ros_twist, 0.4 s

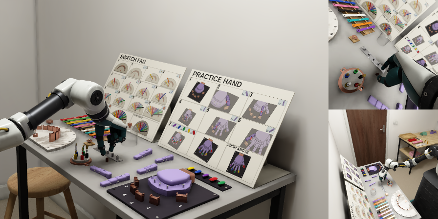R 496 -359 42, 0 1 -100, 97 26 0, 10, tips 15 28 125, 15 64 125, 6 44 74, -10 40 66, -21 39 60. Base. Camera -200 -1371 509, 65 71 -26, 75 -66 5

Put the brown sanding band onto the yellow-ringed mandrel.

twist: {linear: {x: -0.001, y: 0.000, z: -0.020}, angular: {x: 0.00, y: 0.00, z: -0.01}}
gripper: {position: 0.010}
thumb: {thumb_x: 0.000, thumb_y: 0.000, thumb_z: 0.000}
index: {index_x: 0.000, index_y: 0.000, index_z: 0.000}
middle: {middle_x: 0.000, middle_y: 0.000, middle_z: 0.000}
ring: {ring_x: 0.000, ring_y: 0.000, ring_z: 0.000}
little: {little_x: 0.000, little_y: 0.000, little_z: 0.000}
cmd_vel: {linear: {x: 0.000, y: 0.000}, angular: {z: 0.000}}
